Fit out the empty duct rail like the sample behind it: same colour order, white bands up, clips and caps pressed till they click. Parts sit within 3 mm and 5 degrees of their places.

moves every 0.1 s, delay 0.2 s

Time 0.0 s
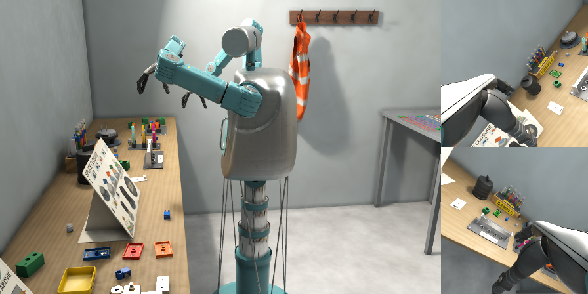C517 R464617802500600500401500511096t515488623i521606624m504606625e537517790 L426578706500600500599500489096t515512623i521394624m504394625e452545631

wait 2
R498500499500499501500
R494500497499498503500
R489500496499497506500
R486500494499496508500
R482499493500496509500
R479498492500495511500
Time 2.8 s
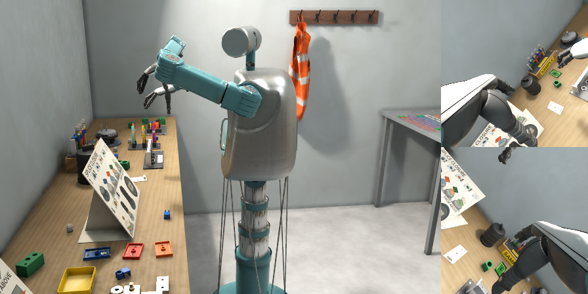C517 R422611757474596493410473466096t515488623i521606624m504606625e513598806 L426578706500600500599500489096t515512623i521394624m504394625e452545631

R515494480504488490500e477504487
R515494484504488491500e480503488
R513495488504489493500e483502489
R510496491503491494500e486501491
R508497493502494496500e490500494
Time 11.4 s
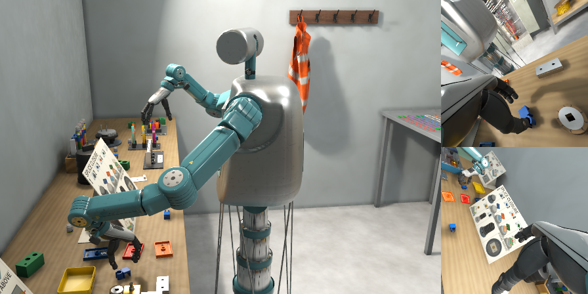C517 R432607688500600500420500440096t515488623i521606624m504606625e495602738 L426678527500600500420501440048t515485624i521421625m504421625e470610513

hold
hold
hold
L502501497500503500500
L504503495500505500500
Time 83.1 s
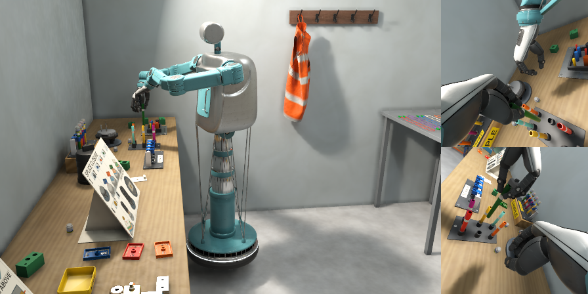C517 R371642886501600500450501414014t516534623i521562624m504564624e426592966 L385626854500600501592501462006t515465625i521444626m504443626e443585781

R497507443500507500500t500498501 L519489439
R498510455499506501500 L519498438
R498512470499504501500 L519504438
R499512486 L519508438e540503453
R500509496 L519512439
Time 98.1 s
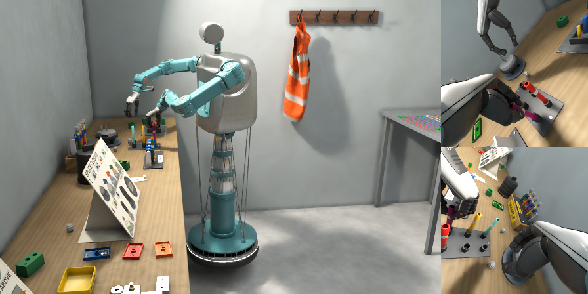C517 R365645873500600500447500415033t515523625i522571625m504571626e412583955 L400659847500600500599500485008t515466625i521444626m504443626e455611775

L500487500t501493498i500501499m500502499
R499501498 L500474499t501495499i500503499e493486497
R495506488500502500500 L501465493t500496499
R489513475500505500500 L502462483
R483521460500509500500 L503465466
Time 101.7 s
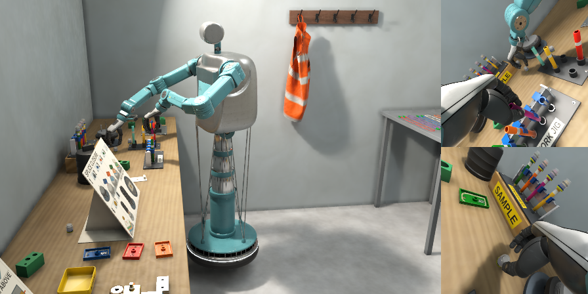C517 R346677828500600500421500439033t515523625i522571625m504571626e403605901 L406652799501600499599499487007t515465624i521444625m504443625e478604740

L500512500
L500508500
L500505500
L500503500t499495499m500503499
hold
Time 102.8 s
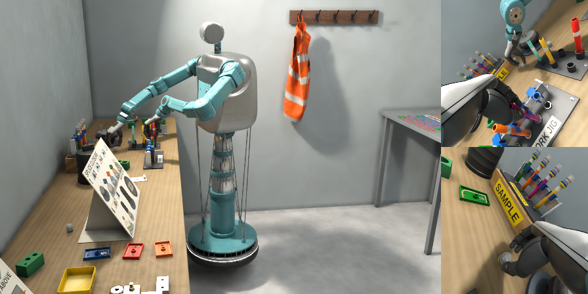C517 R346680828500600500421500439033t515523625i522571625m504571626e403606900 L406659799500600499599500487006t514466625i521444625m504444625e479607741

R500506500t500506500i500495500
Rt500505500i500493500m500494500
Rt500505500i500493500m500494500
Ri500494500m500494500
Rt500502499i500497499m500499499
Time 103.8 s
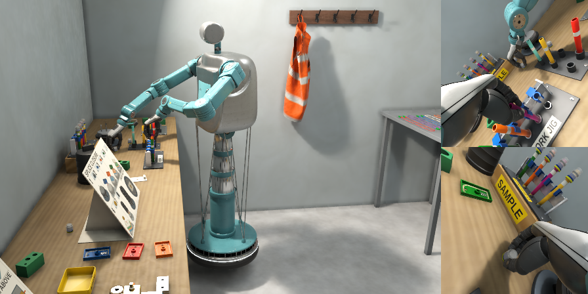C517 R346684828500600500421500439017t515530624i522563626m504562626e405608897 L406659799500600499599500487006t514466625i521444625m504444625e479607741

L501500499t500501500i500498500
R500498499 L500497500t500502500i500497500m500498500
R503489497 L500485500t500502500i500497500m500497500
R508478493500499500500 L501473499t500505500i500494500m500493500
R520471483500495500500e492486509 L504469491500501500500i500494500m500493500
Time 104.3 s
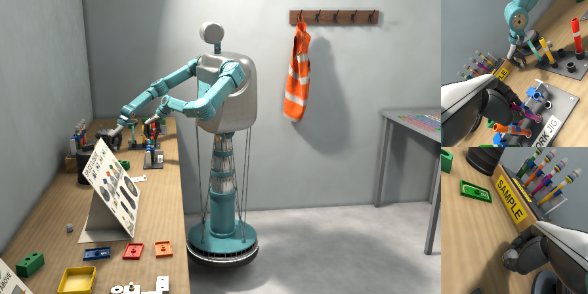C517 R346684828500600500421500439017t515530624i521563626m504562626e405608897 L406658799501600499599499487011t514468625i521442625m504442625e479607741

R532468472500492500500e492485503 L510473481500502500500i500495500
R540468465500491500500 L518478465500504500500t501501500
R543470463500490500500 L525483451501506499500
R544471462500490500500 L529486444501508500500
R545472461501490499500 L530490443500508500500
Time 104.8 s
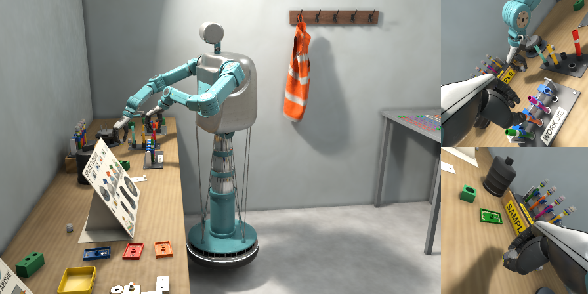C517 R361668815499600500429499430017t515530624i521563626m504562626e401602900 L412644788500600499598499482022t515472625i521435625m504435625e485599734

R545473461501490499500e501489475 L530493442500507500500
R545474461500489499500e502488473 L530495442501507499500
R545475461500489500500e505490471 L530498442501507499500
R545477461500490500500e508491468 L528501445500507500500
R546479461500490500500e510489467 L523507456500506500500
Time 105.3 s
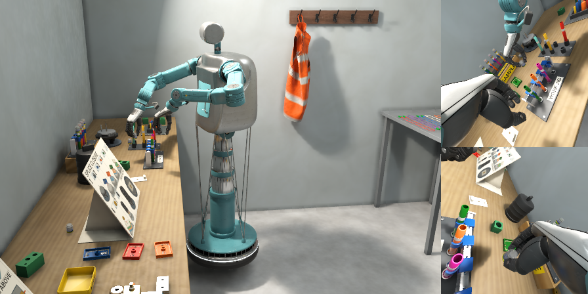C517 R385653794500600500443500418017t515530624i521563626m504562626e402597889 L428640757500600500595500469022t515472625i521435625m504435625e515586723

R544481462500490500500 L516510469500504500500
R536489469500491499500 L508508484
R526498478499494499500
R513504488499497500500
R504507496
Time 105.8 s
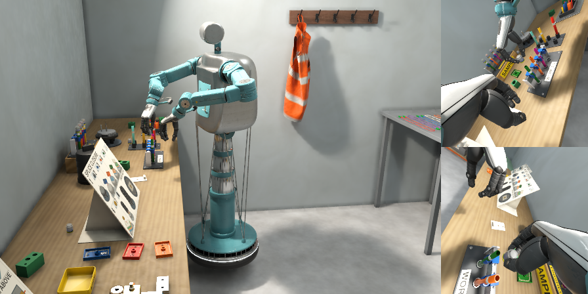C517 R407644776500600501459501409017t515530624i521563626m504562626e408593871 L437643739500600500593500462022t515472625i521435625m504435625e528580723

R500506500 L500500501500501500500
hold
R499501500 L500500500
R499501500
hold
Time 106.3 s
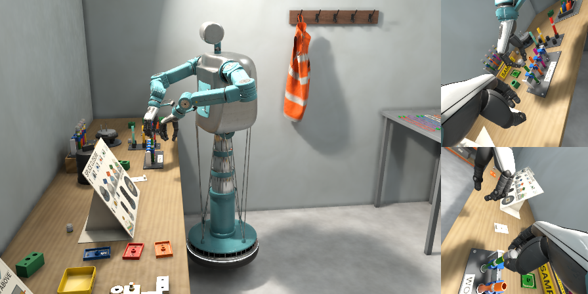C517 R409647774500600500460500408017t515530624i521563626m504562626e410594869 L437643740500600500592500462022t515472625i521435625m504435625e528581723

hold
R502501501498500500500
R503502501497500501500
R503505501
R501508500499500500500
R500513500
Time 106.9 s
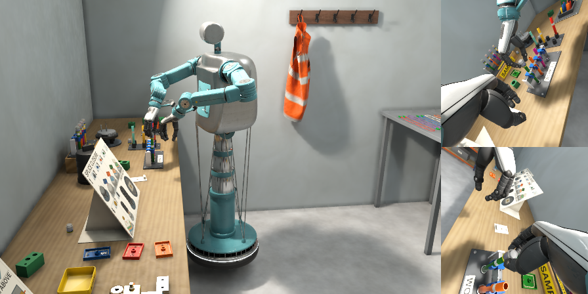C517 R410647774499600498460497408017t515530624i521563626m504562626e409595870 L437643740500600500592500462022t515472625i521435625m504435625e528581723

R500516500
R501513500
R500509500
R500505500
hold
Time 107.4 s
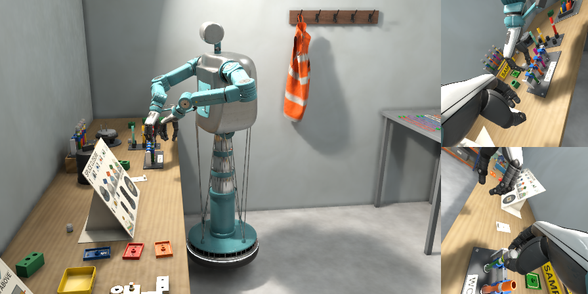C517 R410654774499600497460497408017t515530624i521563626m504562626e411599870 L437643740500600500592500462022t515472625i521435625m504435625e528581723

hold
R500503500t502514496i500490497m500495498
R500507500t504527490i499481493m500491496
R500510501t506540480i498472487m501486493
R500513501t506542478i498471486m501486493
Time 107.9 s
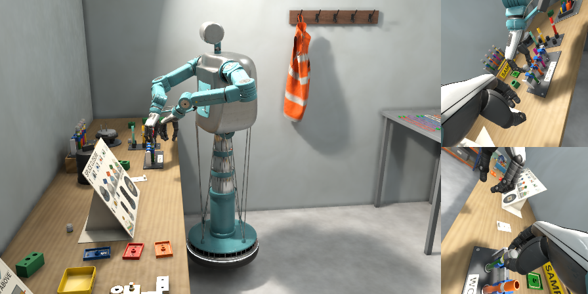C517 R410655774499600496460496408016t515531624i521562626m504561625e411600870 L437643740500600500592500462022t515472625i521435625m504435625e528581723

R500514501m501486494
R500515501
Re502504500
hold
hold
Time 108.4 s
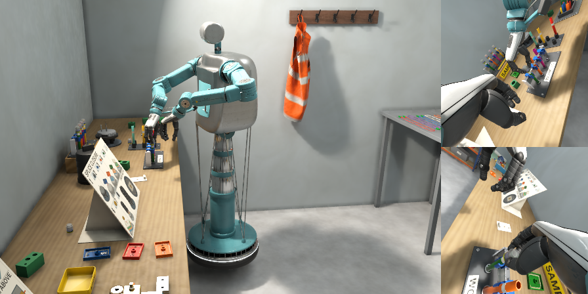C517 R410656773499600495460495408014t514532624i522561625m504561625e412601870 L437642740500600500592500462022t515472625i521435625m504435625e528581723

R500508501
R500503501
R500499501
R500496501
R500496501
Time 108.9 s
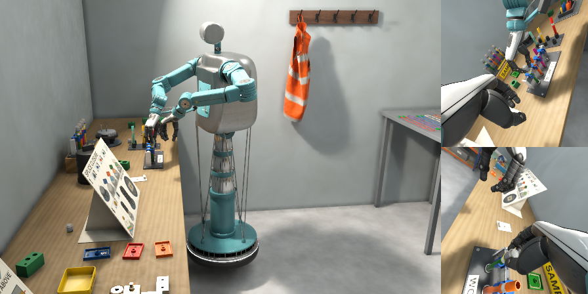C517 R410656773499600496460496408014t514532624i522561625m504561625e411600870 L437643740500600500592500462022t515472625i521435625m504435625e528581723

hold
hold
hold
R500502500t503522492i498485495m500492497
R500505500t501500500i500499500m500499500
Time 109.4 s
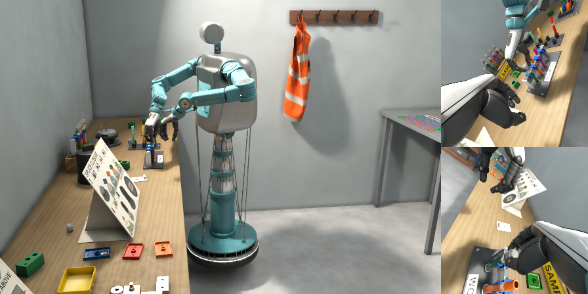C517 R410655774499600497460497408014t514532624i522561625m504562625e411599870 L437643740500600500592500462022t515472625i521435625m504435625e528581723

Rt500499500i500501500m500501500
R500500500t500499500i500501500m500502500
R500499500t500499500i500502500m500502500
R500496500t500498500i500502500m500503500
R500485501t501492499i500508499m501508499
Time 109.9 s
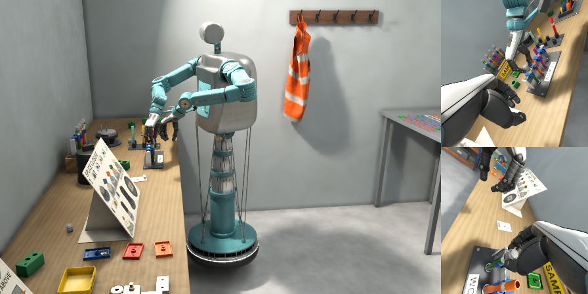C517 R410656774499600497460497408019t514530624i522564626m503564626e411600870 L437643740500600500592500462022t515472625i521435625m504435625e528581723

R499474504t501493500i499507500e491485504 L499500502
R494475519t501495500i499505500m500504500e484485519 L493500514500499500500
R488482538i499501500e478490536 L486500528500498500500
R482487554t501500500 L478499545500497500500
R480490563 L472498556500496500500
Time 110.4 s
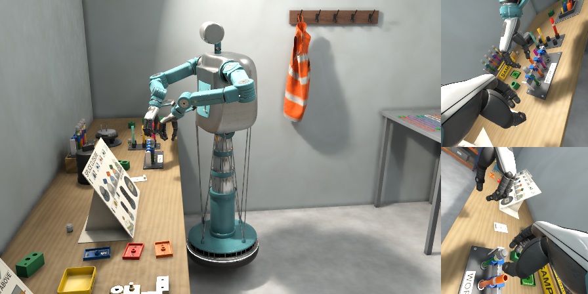C517 R408646779499600497460496408034t514523624i522571626m504571625e407595873 L435643744500600500593500462022t515472625i521435625m504435625e527581723

R480491567501499499500 L470498560500496500500e452517504
R480493568 L470499561500496500500e447518508
R479495567 L470500562500496500500e443520514
R479496567502500500500 L470500562500495500500
R479496568e509485566 L470500561500495500500
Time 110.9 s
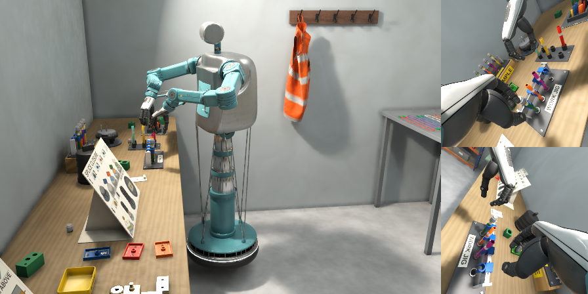C517 R398641813499600497461497408033t515523624i521571625m504571625e397592906 L420642774501600500595499469022t515472625i521435625m504435625e506590724

R479497568501499499500e516485565 L470500561500496501500
R479498568501499499500e522485562 L470501562500496501500
R480498567e526485556 L470502562500496500500
R479499567 L470502562500496500500
R479501567501500500500 L470502562500496501500
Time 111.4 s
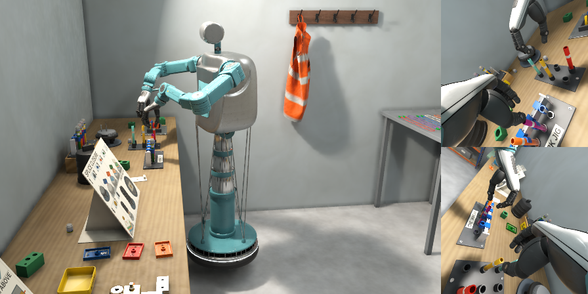C517 R387639850499600498461498408033t515523624i521571625m504571625e404585942 L404643807501600500597499477022t515472625i521435625m504435625e474599740

R479502567502500500500 L470504561500496501500e463502557
R480504564 L472506559500497501500e470500557
R484507552501499499500 L477509548501498501500e480501549
R489509538 L484511534501498501500e487498535
R494507520 L492511516e492495517
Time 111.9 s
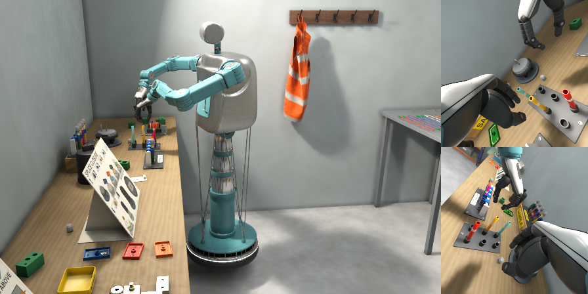C517 R376640885500600499461499408033t515523624i521571625m504571625e421579965 L388645839501600500599499484022t515472625i521435625m504435625e452602770

L497509504e497496504
L500506500
hold
R500500500 L500502500
hold
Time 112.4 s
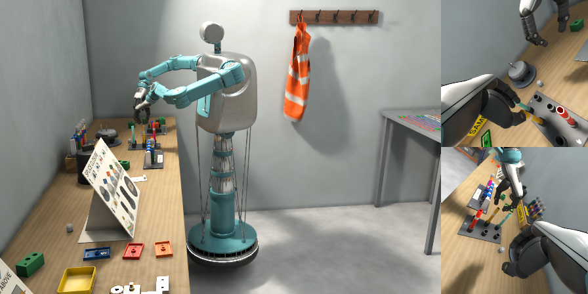C517 R374642892500600500462500407033t515523624i521571625m504571625e425578969 L385649846500600500599500485022t515472625i521435625m504435625e449601779

hold
hold
hold
L501509498
L501518497
L501521498
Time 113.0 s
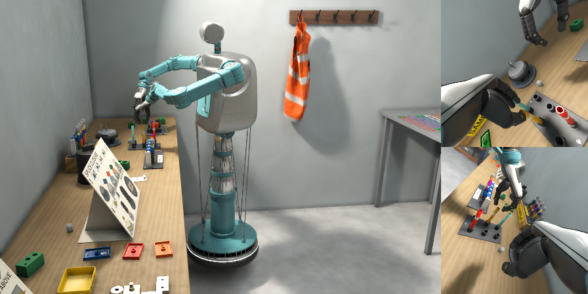C517 R374642892500600500462500407033t515523624i521571625m504571625e425578969 L385650846500600500599500485022t515472625i521435625m504435625e449601779

L501520499t500495500i500503500m500503500
L500514500t500493500i500505500m500505500
L500508500i500505500m500505500
L500503500t500494500i500505500m500505500
L500501500t500494500i500505500m500505500
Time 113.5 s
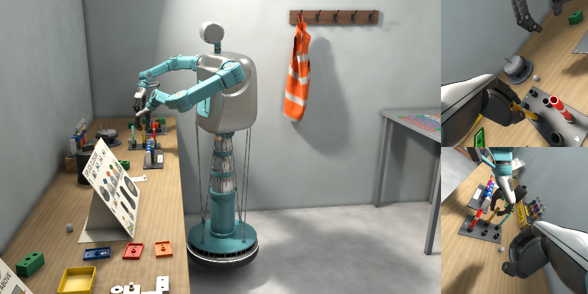C517 R374642892500600500462500407033t515523624i521571625m504571625e425578969 L385659845500600500599500485014t515467625i521439625m504438625e451606780

Lt500494500i500505500m500506500
Lt500498499i500502499m501501499
Lt500494497i499503498m501501498
Lt500493497
R499502498 L500498500m500502499
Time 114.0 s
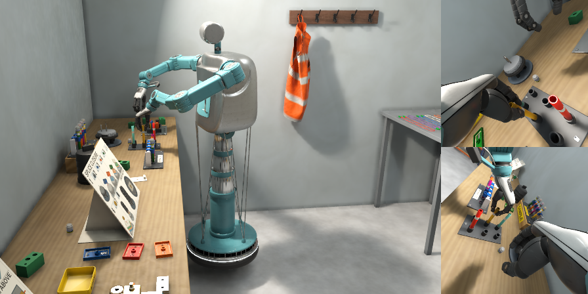C517 R374642892500600500462500407033t515523624i521571625m504571625e425578969 L385660845500600500599500485007t515464625i522442626m504442626e451606780

R494510491500503500500 L500486500t500495499
R489521483500506500500 L501472498
R482533473500509500500 L505465489e496482483
R477543466500511501500 L512464477
R476548464500512501500 L520466463500499499500
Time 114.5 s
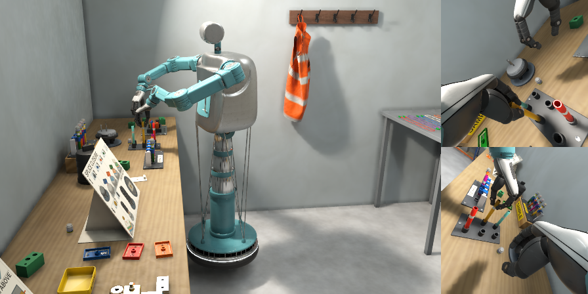C517 R370649887501600500457500410033t515523624i521571625m504571625e422580966 L386652844500600501599500485007t515464625i521442625m504442625e450604779

R478548466500512501500 L527469453
R483541474500509501500 L530473448
R489532483500506501500e490517475 L530479448e530487451
R495521492 L525491457499499499500e528491461
R498512497 L518501470e523498474
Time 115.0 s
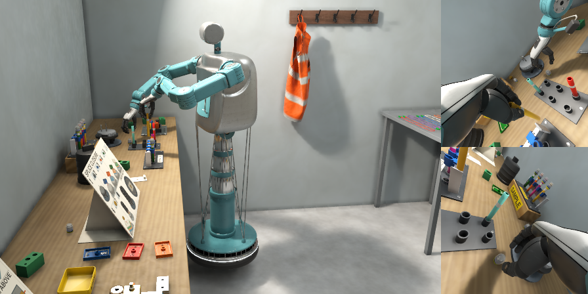C517 R359672871500600500441500420033t515523624i521571625m504571625e409594947 L398635822500600501599500486007t515464625i521442625m504442625e457596757

R500507500 L510507485e514503486
R499503501 L503507495
L500506499
R500500501 L499503500
R500500500 L500502500
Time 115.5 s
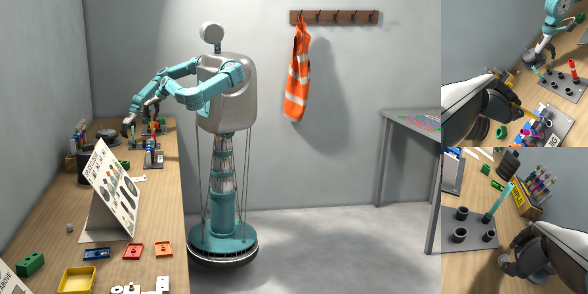C517 R359677869500600500439500420033t515523624i521571625m504571625e408597943 L405636811500600500599500487007t515464625i521442625m504442625e467595745

L500502500
hold
hold
hold
L501502502t501494498
L502504503
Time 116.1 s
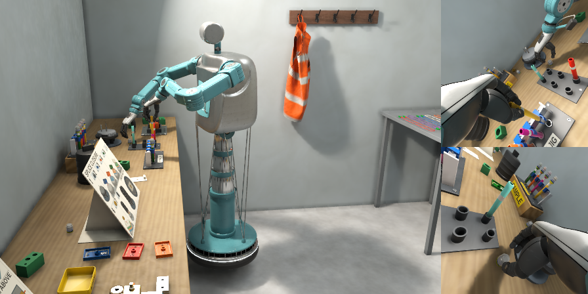C517 R358677869500600500439500421033t515523624i521571625m504571625e408597943 L405637811501600500599499487007t515464625i521442625m504442625e467596745

L502504502
L501503501
L500505500
L500507500
L500506500
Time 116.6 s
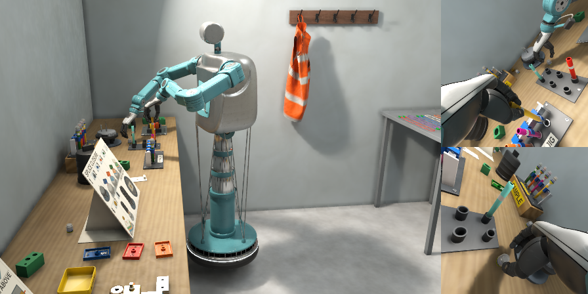C517 R358677869500600500439500420033t515523624i521571625m504571625e408597943 L405639812501600500599499487007t515463624i521442625m504442625e467597745

hold
L500501500
hold
hold
L501509500
L501519500
